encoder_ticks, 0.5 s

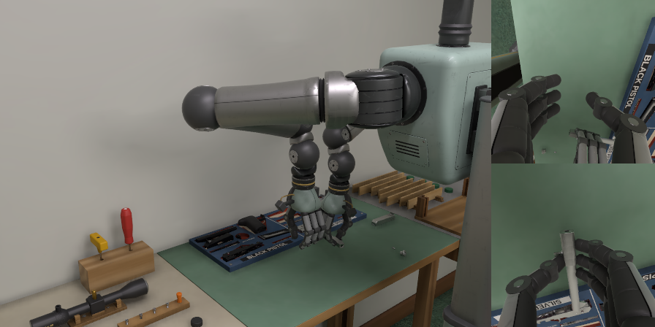R joints 76 12 -109 108 -70 -22 109, 362 -1 63, 3 4 -100, 25 97 5, 12, tips 0 -19 145, 23 10 146, 0 11 146, -23 9 147. L joints 84 42 -110 136 -76 -20 3, 317 175 136, 0 0 -100, 100 0 0, 34, tips 0 27 145, 23 -25 147, 0 -24 147, -23 -25 147. Torso joints 889. Base. Camera -528 1012 739, 75 -58 -32, -61 -79 0
2908,2186,805,3276,1246,1797,3285,12,0,-19,145,23,10,146,0,11,146,-23,9,147,3009,2527,797,3600,1183,1822,2080,34,0,27,145,23,-25,147,0,-24,147,-23,-25,147,889,0,0,2048

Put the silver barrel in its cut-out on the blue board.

2944,2223,875,3096,1242,1817,3508,0,0,9,130,23,-6,139,0,-3,140,-23,-6,140,3009,2527,796,3600,1184,1820,2080,34,0,27,145,23,-25,147,0,-25,147,-23,-25,146,889,0,0,2048
